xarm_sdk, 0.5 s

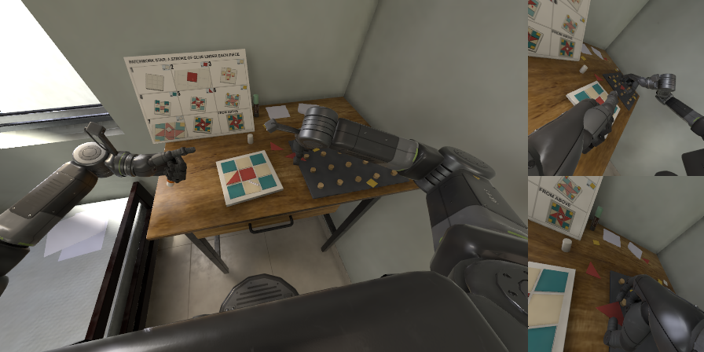R 458 -193 1045, 2 5 -100, 93 -36 0, 18, tips 17 23 107, 17 69 108, 6 45 65, -10 42 57, -22 41 52. L 371 133 1108, -70 -69 -17, -71 67 21, 0, tips 54 -100 78, 23 -47 56, 6 -37 54, -12 -35 50, -28 -38 62. Base. Head -10 52. Camera 66 -13 1472, 60 -11 -79, -17 -98 0
right.set_servo_cartesian([457.8, -192.9, 1044.5, -179.9, -3.2, 68.9])
right.set_gripper_position(163)
right.move_thumb(17.0, 23.4, 106.7)
right.move_index(17.4, 69.0, 108.0)
right.move_middle(6.3, 44.6, 64.7)
right.move_ring(-9.9, 41.9, 57.4)
right.move_little(-21.6, 41.0, 52.0)
left.set_servo_cartesian([371.4, 133.0, 1108.4, 129.9, -74.5, -84.5])
left.set_gripper_position(0)
left.move_thumb(54.3, -99.8, 77.7)
left.move_index(22.8, -46.7, 56.4)
left.move_middle(5.8, -37.4, 54.4)
left.move_ring(-12.1, -35.1, 49.7)
left.move_little(-28.3, -38.1, 61.9)
base.move(0.0, 0.0, 0.0)
head.move(-10.1, 52.0)

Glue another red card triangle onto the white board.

right.set_servo_cartesian([417.6, -78.1, 1025.9, -180.1, -2.9, 59.6])
right.set_gripper_position(27)
right.move_thumb(17.6, 26.5, 105.5)
right.move_index(18.1, 64.5, 106.4)
right.move_middle(6.3, 44.7, 64.7)
right.move_ring(-10.0, 41.7, 57.6)
right.move_little(-21.1, 40.2, 52.5)
left.set_servo_cartesian([371.2, 133.8, 1108.7, 130.1, -74.4, -84.7])
left.move_thumb(54.3, -99.8, 77.8)
left.move_index(22.9, -48.6, 55.2)
left.move_middle(5.5, -41.5, 54.5)
left.move_ring(-12.5, -37.2, 47.4)
left.move_little(-28.6, -39.5, 59.5)
head.move(-10.0, 51.9)
